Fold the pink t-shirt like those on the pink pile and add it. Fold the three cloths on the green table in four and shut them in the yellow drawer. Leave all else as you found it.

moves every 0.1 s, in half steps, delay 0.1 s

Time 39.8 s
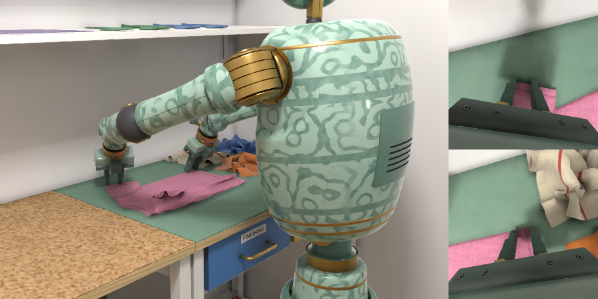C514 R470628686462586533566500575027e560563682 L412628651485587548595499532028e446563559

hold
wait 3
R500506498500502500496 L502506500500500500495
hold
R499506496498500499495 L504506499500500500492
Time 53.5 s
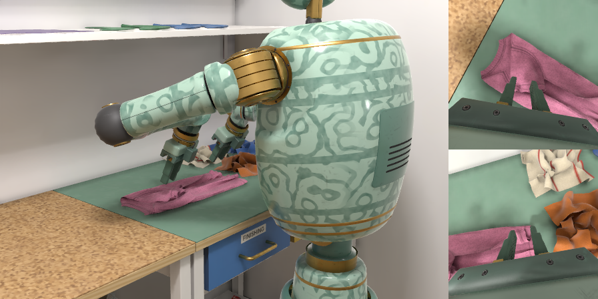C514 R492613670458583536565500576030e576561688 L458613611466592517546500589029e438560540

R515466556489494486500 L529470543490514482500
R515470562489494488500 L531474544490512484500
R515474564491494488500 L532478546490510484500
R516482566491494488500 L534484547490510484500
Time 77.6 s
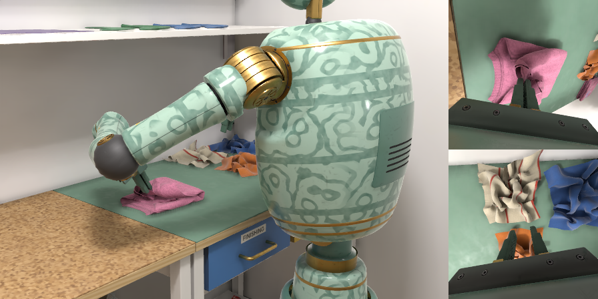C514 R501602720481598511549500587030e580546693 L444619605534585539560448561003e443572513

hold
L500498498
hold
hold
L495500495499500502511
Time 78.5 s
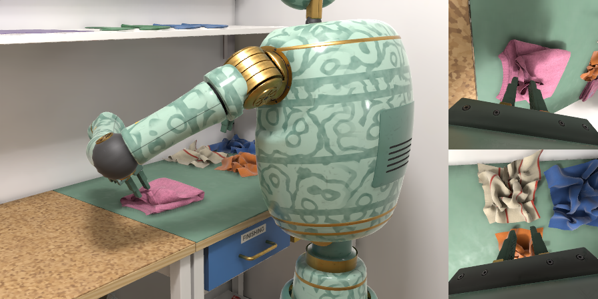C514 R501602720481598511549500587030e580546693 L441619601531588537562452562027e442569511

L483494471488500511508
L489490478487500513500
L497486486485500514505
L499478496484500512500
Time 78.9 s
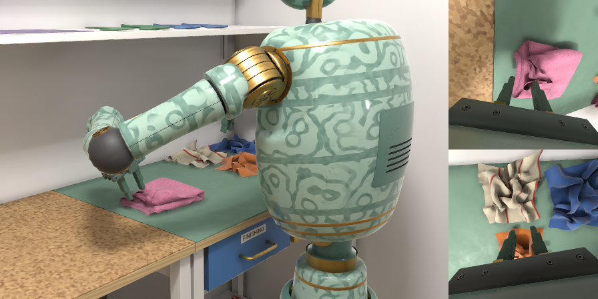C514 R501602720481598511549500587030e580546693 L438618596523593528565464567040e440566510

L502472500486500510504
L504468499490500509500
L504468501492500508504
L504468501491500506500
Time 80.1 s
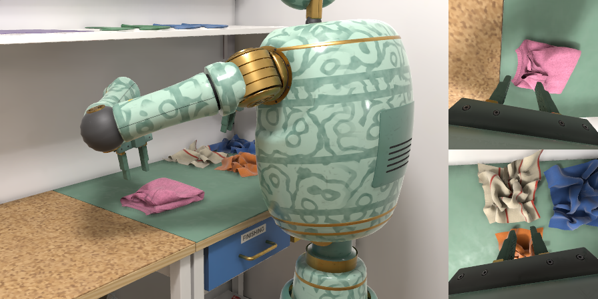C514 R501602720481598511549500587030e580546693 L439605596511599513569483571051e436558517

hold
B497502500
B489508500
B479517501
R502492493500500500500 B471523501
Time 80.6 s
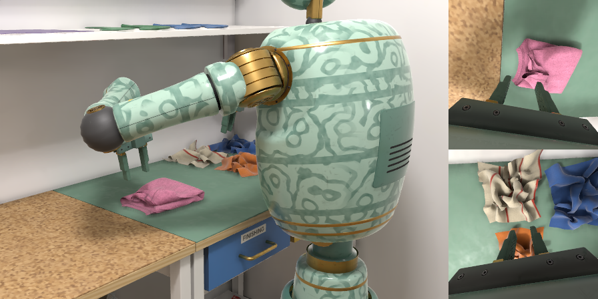C514 R501603717481598510549500587030e581546687 L440605593511599512569483571051e437558511

B468526501
B469525501
B475520500
B484512500
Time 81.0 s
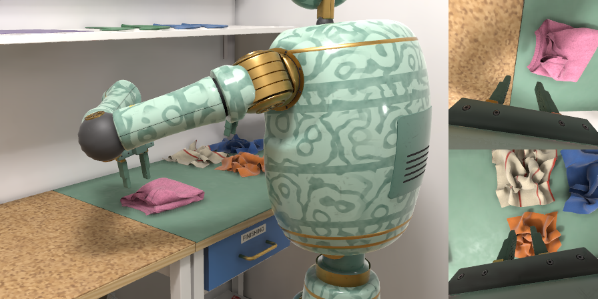C514 R504602700481598510548500587030e583546674 L442605577511599513569483571051e440558498

hold
L499500504500500500500
hold
hold
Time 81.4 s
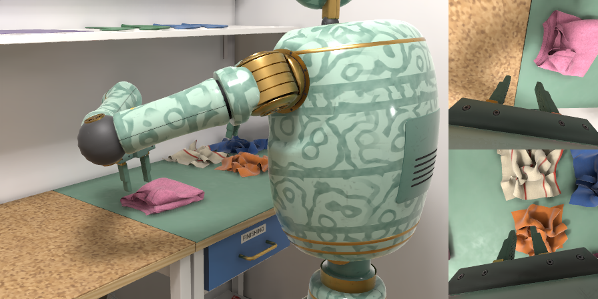C514 R505602696481598510549500587030e584546669 L443605572511598513569483571051e441558493

R501496496
L502500500
hold
hold
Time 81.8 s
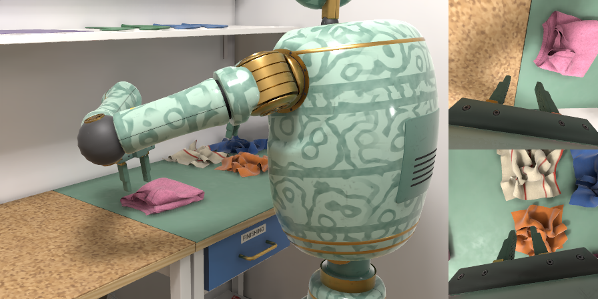C514 R505602696481598510548500587030e584546669 L443605572511598513568483571051e441558492

hold
R491498481500494498504
R483500463499486496511
R472500443501478494500
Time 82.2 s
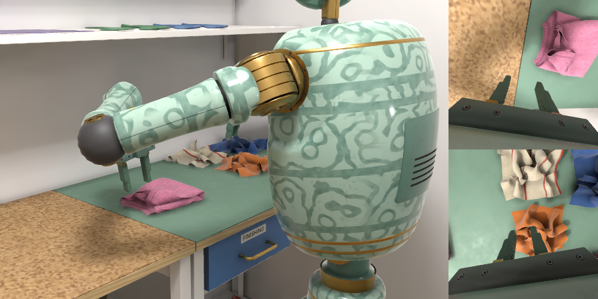C514 R503602693482598509546500589030e582547669 L443605572511598513569483571051e441558493

R462500429501472494518
R462500425498470492500
R462502425498468492507
R462504427500468492500
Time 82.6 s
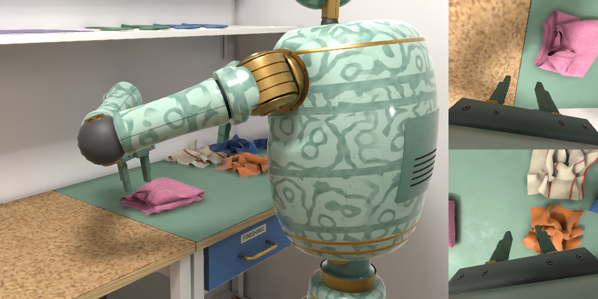C514 R495602678486599506526498597055e574547667 L443605572511598513569483571051e441558493

R462504427500468492507
R460502429498470492500
R461504431498470492507
R461506433500470492500
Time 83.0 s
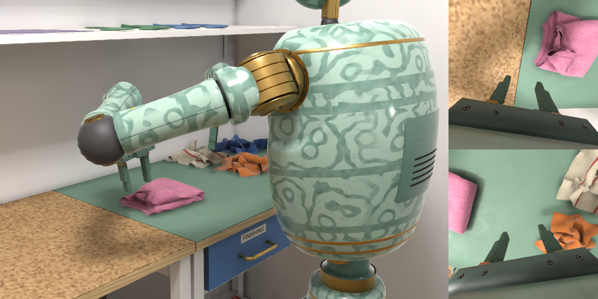C514 R487604663491600502502498600069e562548663 L443605572511598513569483571051e441558493

R461506433500470492507
R461506433498468492500
R462506437498468492506
R463508441499470494500
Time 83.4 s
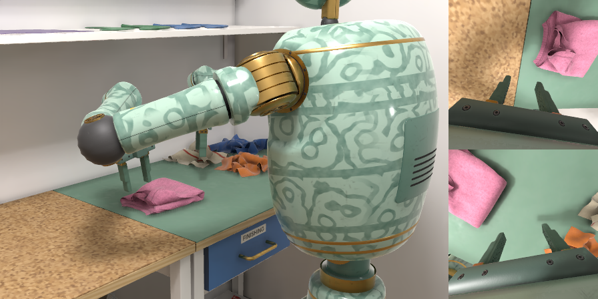C514 R478605649497600500478499598082e550549655 L443605572511598513569483571051e441558493

R464508445499470496500
R465512449500468498500
R468514450500468500505
R468516452500468502500
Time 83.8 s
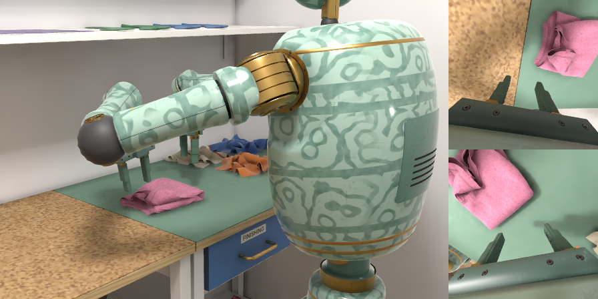C514 R470608637500600500456501590087e540551647 L443605572511598513569483571051e441558493

R470518454500468502500
R471520456500468500500
R471520457500470500503
R477516464500476502500
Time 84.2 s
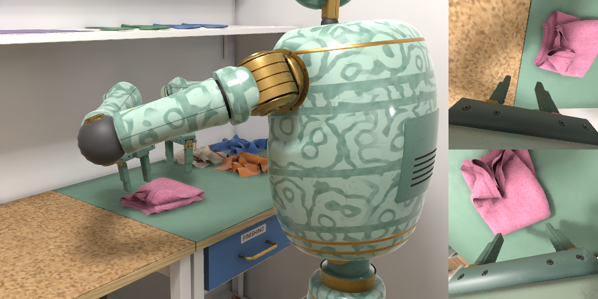C514 R464611628500600500438500578087e535553640 L443605572511598513569483571051e441558493

R484512475500482502500
R493506489
R499502496500498500500
hold
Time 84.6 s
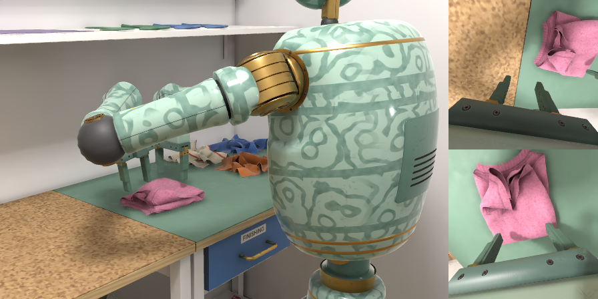C514 R460614623500600500427500569090e531555635 L443605572511598513569483571051e441558493

hold
R500506500
R500514498
R501522496500498500500
R501530496
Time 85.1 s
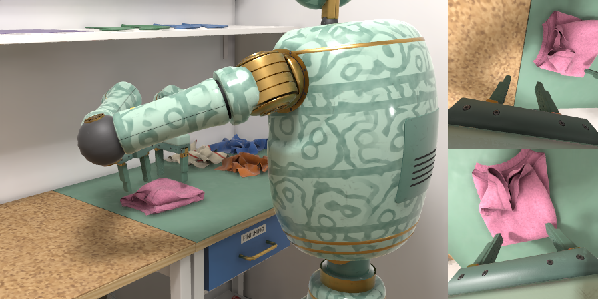C514 R460617622500600500427500569090e531556633 L443605572511598513569483571051e441558493

R501532496500498500500
R501532496
R499526496502498501500
R500516498
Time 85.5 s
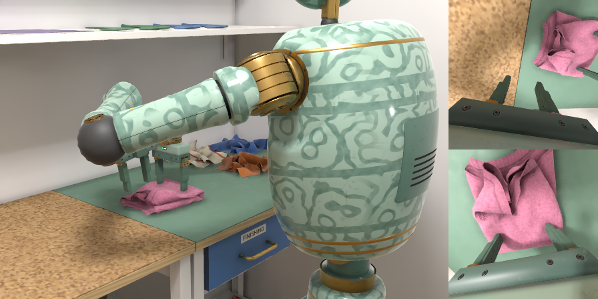C514 R460623622500600500426501568090e531559631 L443605572511598513569483571051e441558493

R501508498
hold
hold
hold
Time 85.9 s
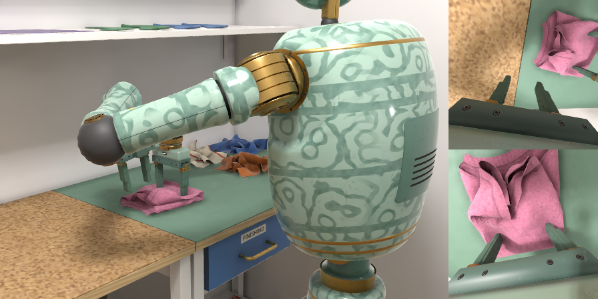C514 R460626621500600501426499567090e531560631 L443605572511598513569483571051e441558493

hold
R500500500
hold
R502502500
R502502500
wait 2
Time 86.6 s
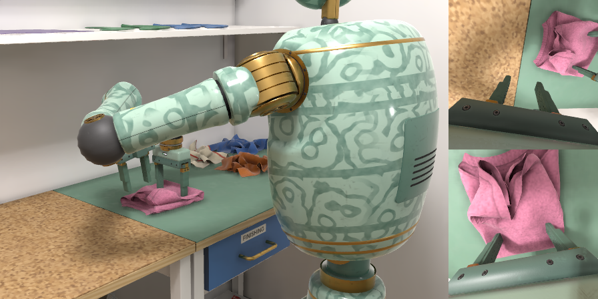C514 R460626621500600501426499567090e531560631 L443605572511598513569483571051e441558493

R500502498
hold
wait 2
R502502501
hold
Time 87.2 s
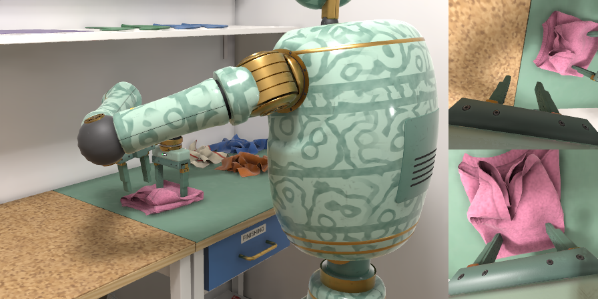C514 R460626621500600501426499567090e531560630 L443605572511598513569483571051e441558493

R500500500
hold
hold
hold
R502500501
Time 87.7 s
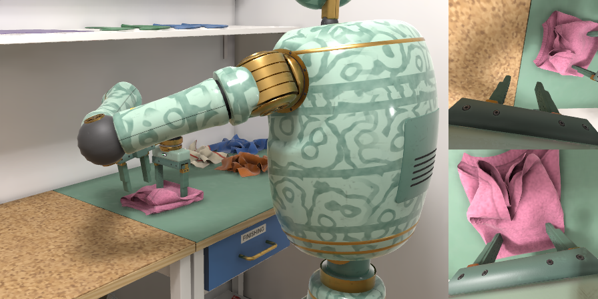C514 R460626621500600501426499567090e531560630 L443605572511598513569483571051e441558493

R508502506500504500500
R513502511498508499500
R519500518498512499500
R524500523500516500500
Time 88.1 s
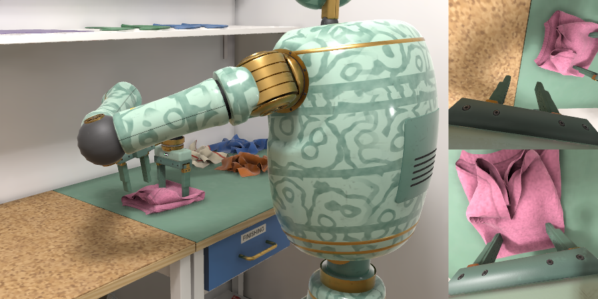C514 R462627624500600500430500571090e533561633 L443605572511598513569483571051e441558493

R526502525500518500500
R526502525500518500500
R528500522500516500500
R529500520500516500500
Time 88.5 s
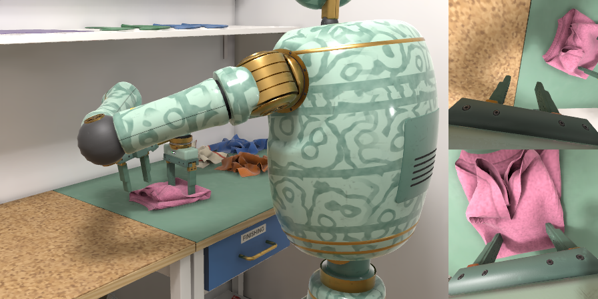C514 R467627628500600500439500579090e537562639 L443605572511598513569483571051e441558493

R529502520500518498500
R529502520500518498500
R531502517500516500500
R530502515500514500500
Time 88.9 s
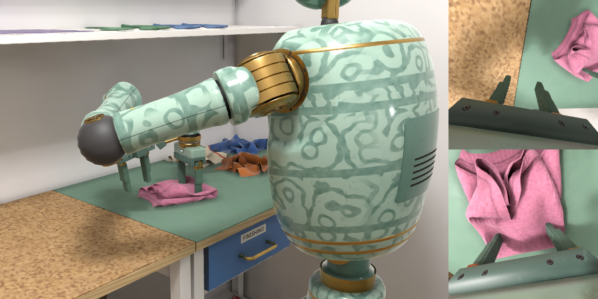C514 R474627633500600500451500587090e545562646 L443605572511598513569483571051e441558493

R526500512500512500500
R516500506500508498500
R509502502500504498500
hold
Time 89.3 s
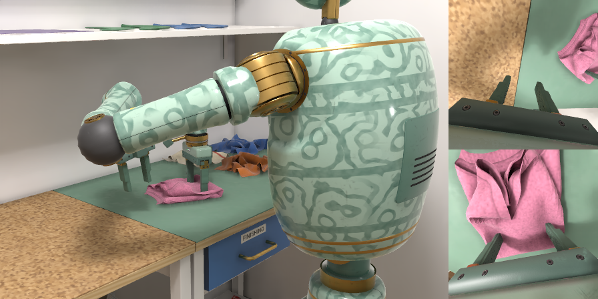C514 R478627635500600499456501590090e548562649 L443605572511598513569483571051e441558493

hold
hold
R500500500
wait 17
R509502502500504500500
R516502506500510500500
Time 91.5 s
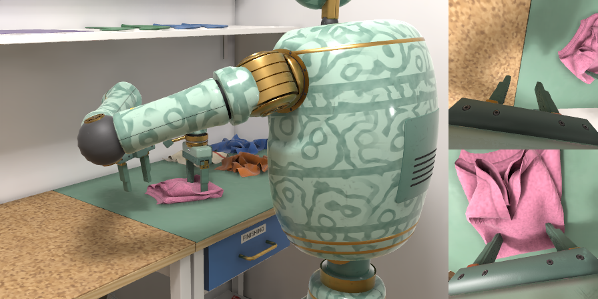C514 R478627635500600499457501590090e548562649 L443605572511598513569483571051e441558493

R528500512500516500500
R541500515502520500500
R547502516502522500500
R546502514500524500500
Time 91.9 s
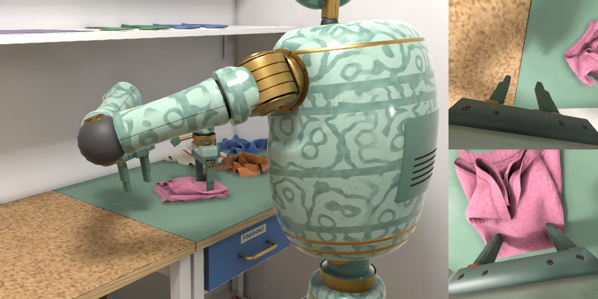C514 R486627637500600500470500595090e555562654 L443605572511598513569483571051e441558493

R548500513500524500500
R550500511500522500500
R549502507500522500500
R548502505500524500500
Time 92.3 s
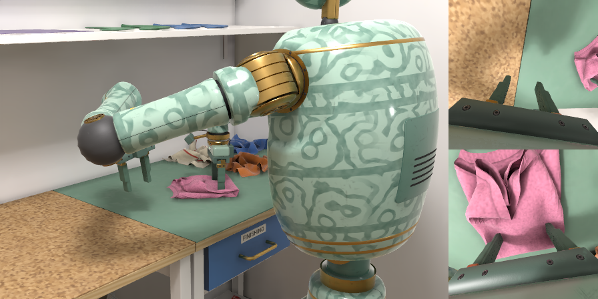C514 R495627639500600500485500599090e562562658 L443605572511598513569483571051e441558493

R548500503500524498500
R549500501500522498500
R549502499500522500500
R549502497500522500500
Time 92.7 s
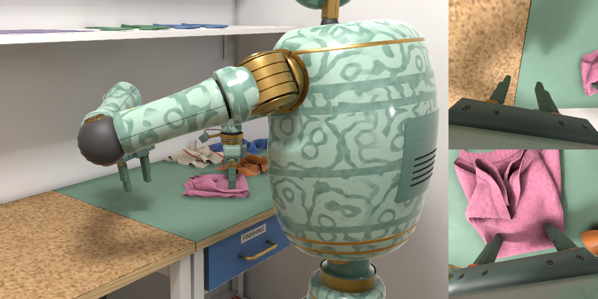C514 R506627640500600500504500600090e574561663 L443605572511598513569483571051e441558493

R548502495500522498500
R550502492500522498500
R549500490500522500500
R549500488500522500500
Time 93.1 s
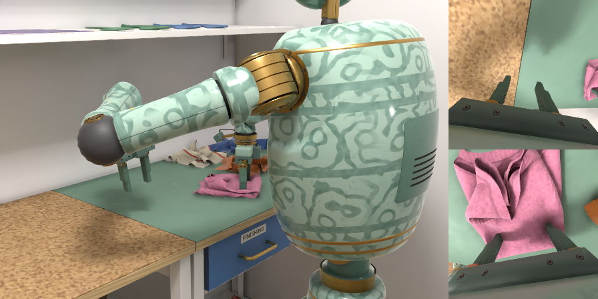C514 R516627638500600500520500598090e582560665 L443605572511598513569483571051e441558493

R546502487500522500500
R546502487500522500500
R546502485500522498500
R545502481500522498500
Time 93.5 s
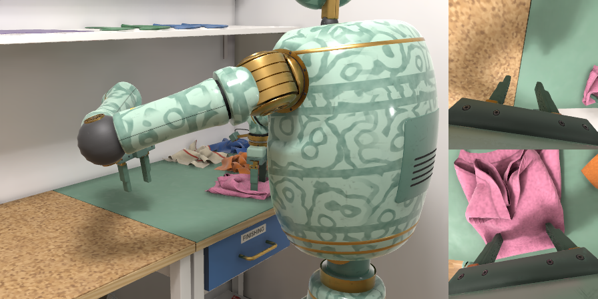C514 R526627635500600500536500593090e590559666 L443605572511598513569483571051e441558493

R544500479500522500500
R544502477500522500500
R544502477500522500500
R543500475500522498500
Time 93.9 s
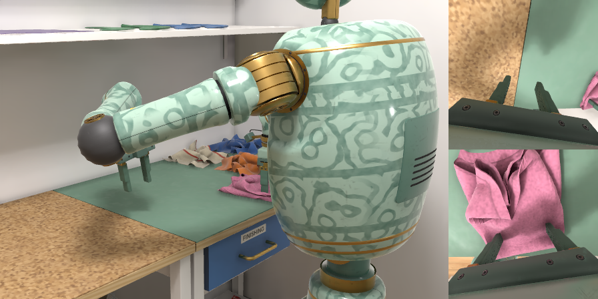C514 R535627630500600501551500586090e596559666 L443605572511598513569483571051e441558493

R541502474500522498500
R539502472500522500500
R533500474498518500500
R526502479498514500500
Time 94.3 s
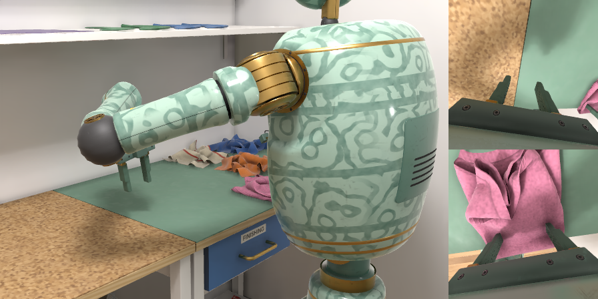C514 R542627625500600501562500578090e600559666 L443605572511598513569483571051e441558493

R516502488500508500500
R507500494
hold
hold
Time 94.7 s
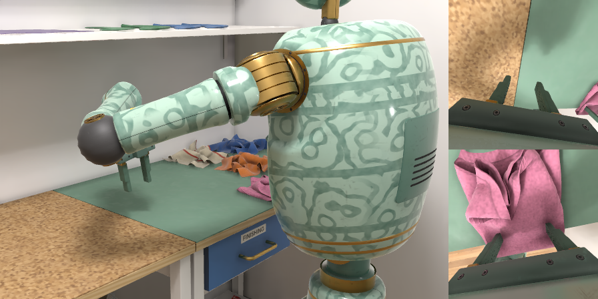C514 R545627623500600500566500575090e602559666 L443605572511598513569483571051e441558493

hold
R500494500
R500486500500500498497
R500476500
R500470500500502500497
R500466500
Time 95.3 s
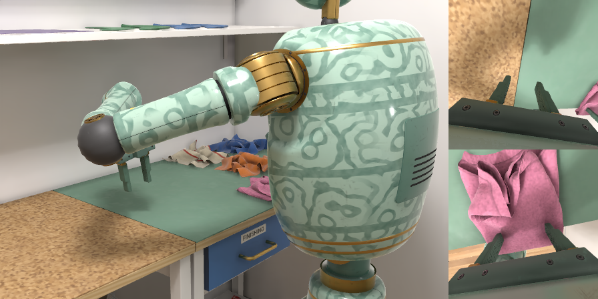C514 R545624623500600500566500575084e601557667 L443605572511598513569483571051e441558493

R500466500500500500500
R500474500
R500482500
R500490500
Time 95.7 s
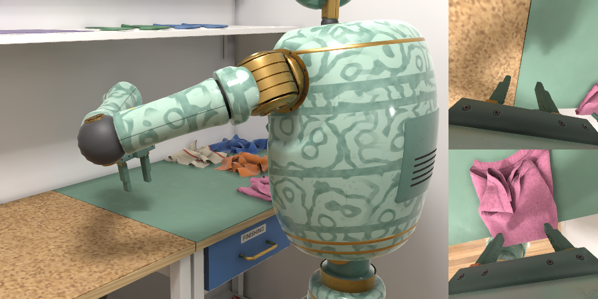C514 R545617623500600500566500575084e601554668 L443605572511598513569483571051e441558493

hold
hold
B499500500
B491500500
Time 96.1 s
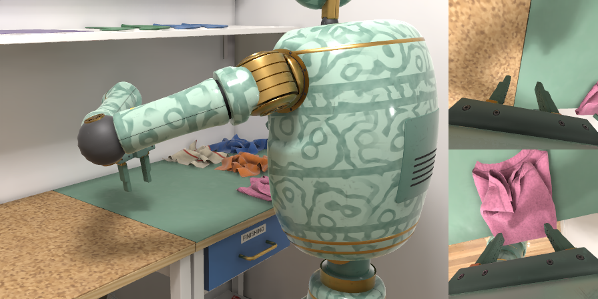C514 R545617623500600500566500575084e601553668 L443605572511598513569483571051e441558492

B477500500
R505496497500500500500 B463500500
B451500501
R503498497 B446500501
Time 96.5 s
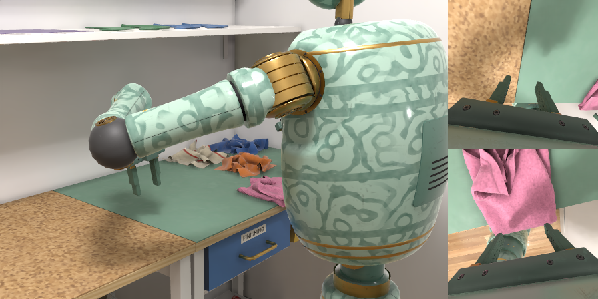C514 R556616614501600500566500575084e612553658 L454605562511598513568483571051e452558483

B446500500
B453500500
B463500500
B478500500
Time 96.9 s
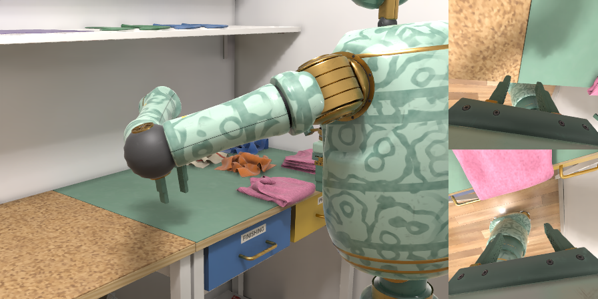C514 R572616600500600500566500575084e628553645 L470605548511598514568483571051e468558469

hold
hold
hold
hold
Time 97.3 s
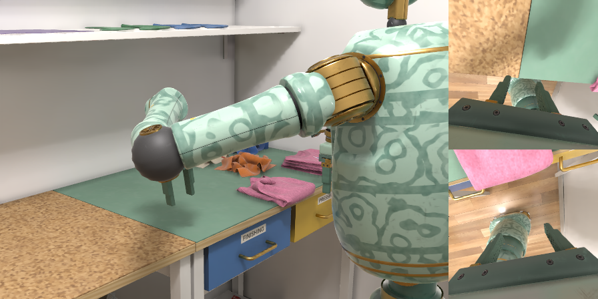C514 R573617599501600500566500575084e629553643 L471606548511598513568483571051e469558468

hold
hold
hold
R499500502502494501500
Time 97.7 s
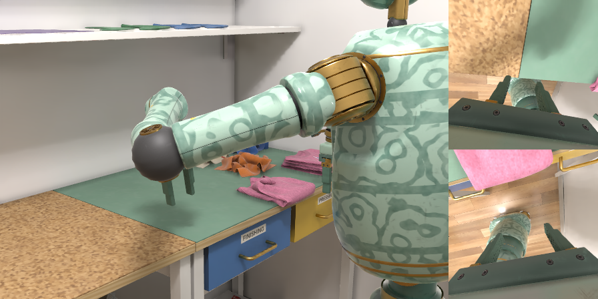C514 R573617599501600500566500575084e629553643 L471605547511598513568483571051e469558468

R495500503507488502500
R491502506509482504500
R490504509512476505500
R490504509514474507500
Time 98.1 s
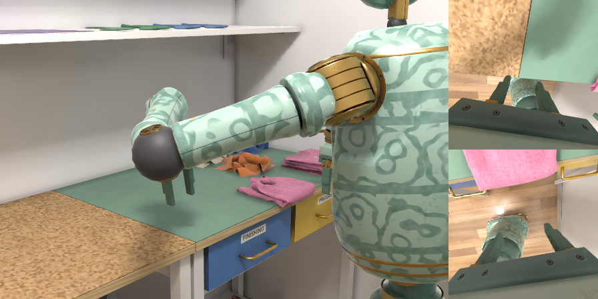C514 R571617600497600506556496583084e628554643 L471605547511598513568483571051e469558468

R490502509514474507500
R490504509514474507500
R490504509514474507500
R490504509514474507500
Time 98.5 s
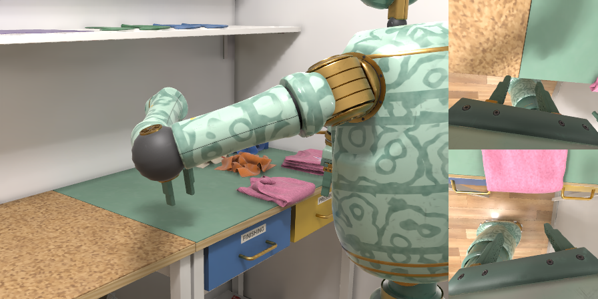C514 R569618602490598515538489592084e627556643 L471605547511598513568483571051e469558468

R490504509514474507497
R490504509514472507497
R490504509516474506500
R492506508514474505500
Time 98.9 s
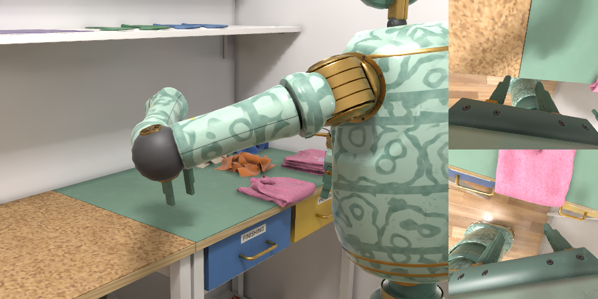C514 R567619604481595523520481596081e628558642 L471605547511598513568483571051e469558468

R490506509514474505500
R490506511514474507500
R490508509514474507500
R492508508514474507500
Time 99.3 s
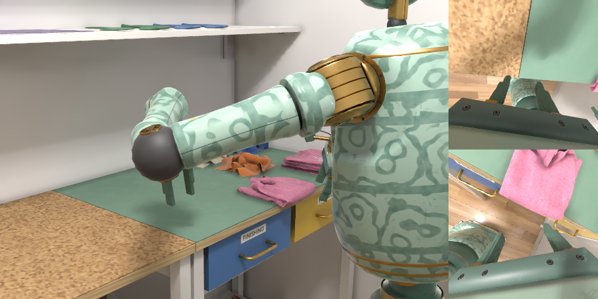C514 R564621606472592528501471596081e630559641 L471605547511598513568483571051e469558468

R492506508516474506500
R493504506517476504500
R495504505521480503497
R493504506524482505497
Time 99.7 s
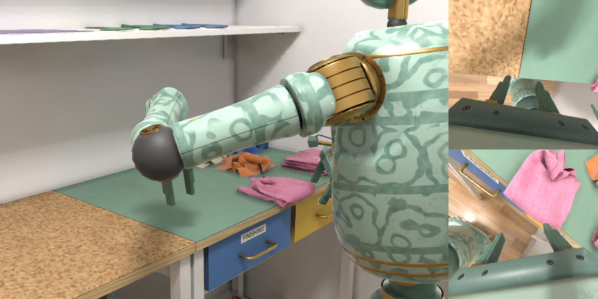C514 R563622608464587533487460591081e632560641 L471605547511598513568483571051e469558468

R493504506526482504500
R493506506525482502500
R491506506525484502500
R491508506523482503500
